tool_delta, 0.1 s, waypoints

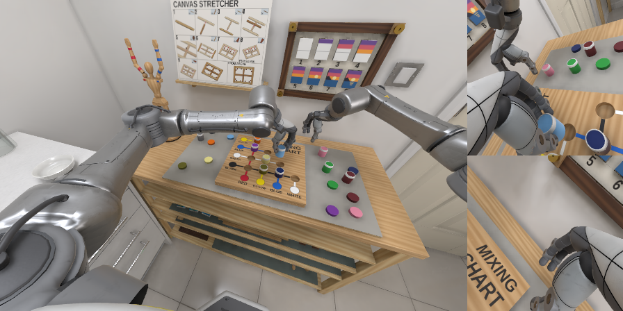R 342 414 599, 0 100 3, -3 -3 100, 50, tips 13 17 134, 26 84 135, 7 84 136, -11 43 71. L 187 399 485, 1 100 0, -88 1 -48, 27, tips 15 -27 134, 25 -71 135, 6 -71 135, -11 -47 60. Base. Camera 529, 0 67 74, 100 0 0

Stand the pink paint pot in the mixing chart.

R435481506501500499501t500500500i500500500m501500500r500501498 L505485517501500503485t499489497i499506498m501505498r500500500 B500500500
